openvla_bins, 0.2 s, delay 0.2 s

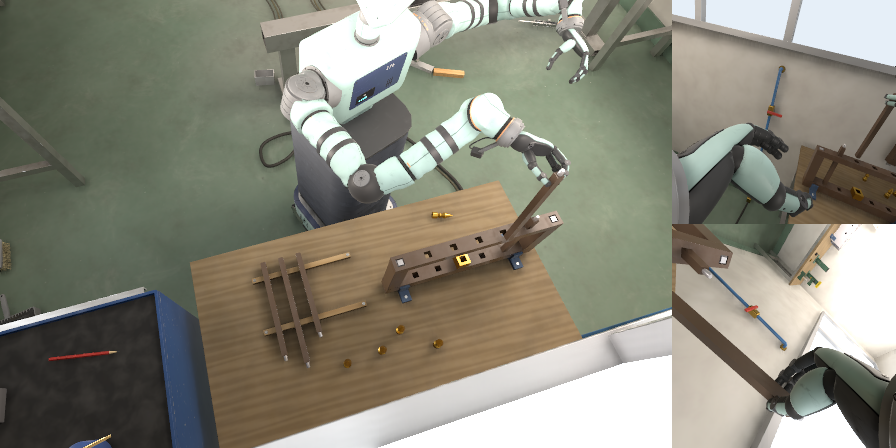R 447 -91 855, 24 92 -32, 97 -20 14, 11, tips 12 27 106, 18 51 104, 3 51 103. L 612 -411 1121, -54 82 16, -79 -57 25, 56, tips 13 -5 104, 18 -74 106, 4 -74 105. Base. Camera 1224, 1 -42 -91

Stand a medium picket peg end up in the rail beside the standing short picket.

128 128 128 132 128 128 0 128 128 128 128 128 128 128 128 128 128 128 128 128 128 128 178 128 128 128 128 128 128 128 128 128 128 128 128
